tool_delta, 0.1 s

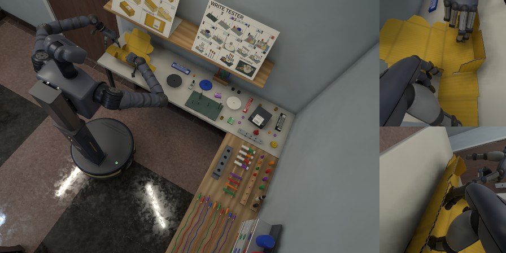R -242 1505 1199, 17 84 51, -91 -6 41, 56, tips 15 11 124, 23 81 125, 7 83 125, -10 41 66, -22 39 59. L -405 1471 1311, 4 99 -12, -100 5 8, 61, tips 15 7 124, 15 -96 126, 6 -44 74, -10 -40 66, -21 -39 59. Base. Camera 2324, 11 90 41, 99 -12 0

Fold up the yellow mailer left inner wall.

R506496511501502500485t509507500i501493500m500500500r500500500l500500500 L499515495503495510488t500497500i500500499m500500501r500500501l500500501 B500500500
